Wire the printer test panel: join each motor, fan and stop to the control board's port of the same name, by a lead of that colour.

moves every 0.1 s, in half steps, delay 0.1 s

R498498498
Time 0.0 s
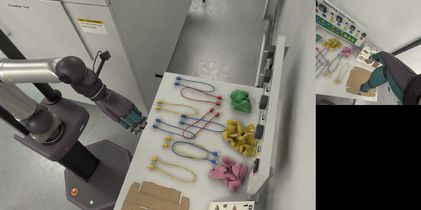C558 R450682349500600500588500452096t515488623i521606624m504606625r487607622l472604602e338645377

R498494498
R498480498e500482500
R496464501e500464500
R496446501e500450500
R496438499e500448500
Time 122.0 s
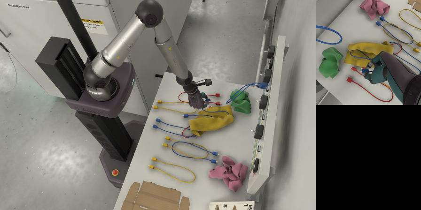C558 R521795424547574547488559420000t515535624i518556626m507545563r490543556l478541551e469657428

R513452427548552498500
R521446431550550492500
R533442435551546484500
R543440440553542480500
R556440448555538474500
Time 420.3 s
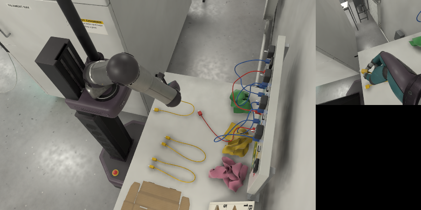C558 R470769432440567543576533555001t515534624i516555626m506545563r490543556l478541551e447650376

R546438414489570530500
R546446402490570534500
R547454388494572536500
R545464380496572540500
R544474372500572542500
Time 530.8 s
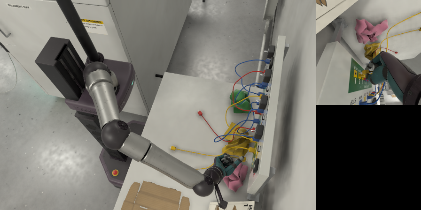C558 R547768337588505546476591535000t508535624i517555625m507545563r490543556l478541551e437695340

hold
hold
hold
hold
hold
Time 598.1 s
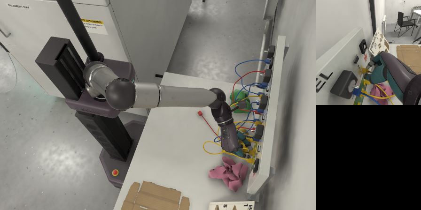C558 R551741336568570477466503406005t515534624i516562625m507545563r489543556l478542551e447665359

R500498500502500498500i501491497m499500501r500500501
hold
Rt502510497i501489497
Rt502512496i502488496r500500499
Rt502513496i502487496m500500499
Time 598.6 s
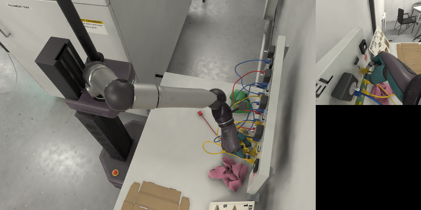C558 R551741335569569478466504406004t515534624i515562625m506545563r490543557l478542551e447666359

Rt502511497i502488497
Rt502507498i501492498
R500498500498500500500
R504500502492504502500t502509498i502489497
R508502502486506503500t502511497i502488496
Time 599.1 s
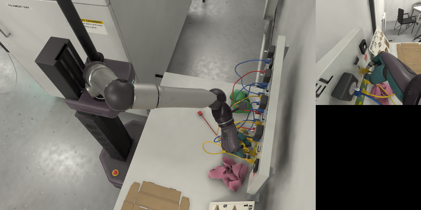C558 R551741335568569477466503406005t515534624i515562626m506545562r490543556l478542551e448666359

R510502502t502513496i502486495
Rt502514495i502485494
Rt504516495i503483494
R504500500498500500500t504515495
hold
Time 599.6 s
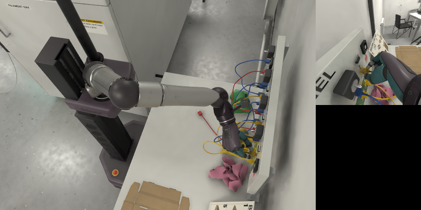C558 R552741335566569471463497407003t514535624i515562625m506545562r490543556l478542551e451667361

hold
R506500500500500500500t504517494i503480493
R508500498t505520493i504478492
R512500499500502500500i504477491
R512500499
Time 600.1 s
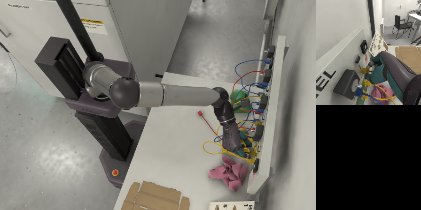C558 R552741335566569471463496407003t514535624i515562625m506545562r490543556l478542551e451667361

R514502499t505521492
R514502499
hold
R510500498
R502500500500498500500
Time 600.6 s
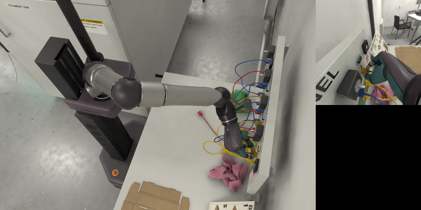C558 R553742335566569470462496408003t514535624i515562625m506545562r490543556l478542551e453668362

R496500500500494500500
R496500500
hold
R498498502
hold
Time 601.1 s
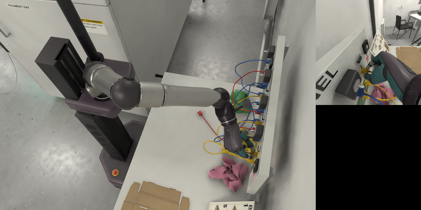C558 R553742335566569472464496407003t515535624i515562625m506545562r490543556l478542551e451667361

hold
Rt502511497i502488497
Rt499500500i500499500
Rt500498500i500502500
Rt500496500i500504500
Rt501490500i500508500m500500502r500499502l500499501
Ri500508500m500499507r500497503l501497503
Rt500494500i500503500m500500507r500498506l500499504
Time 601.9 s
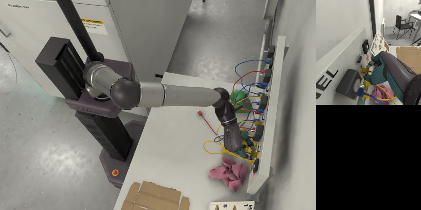C558 R553742335566569472464496407017t515526624i515571626m506544565r490541558l478540552e451667361

Rm500500506r500499504l500499503
Rm500500502l500501504
Rm500500502r500500502l501499504
R492492502m500500502r500500502l501499504
R482478505m500500502r500500502
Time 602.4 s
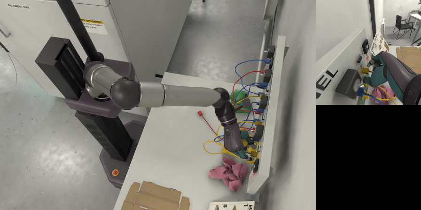C558 R553742335566569472464496407019t515524624i515571626m506544571r490540563l478539558e451667361

R462466506498502498500m500500502r500500502
R440460507498504496500m500500502r500500502
R420464508496516490500m500500502r500500502e456458504
R407468512493534478500e469466511
R403474520493548468500e487478513
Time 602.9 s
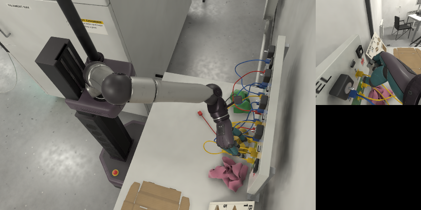C558 R540734337568565465456497410018t515523624i515571626m506544574r490540566l479539559e443658363

R403482528494556464500
R404488536500558462500
R408496544504560462500
R412502552508560460500
R419508560512560460500
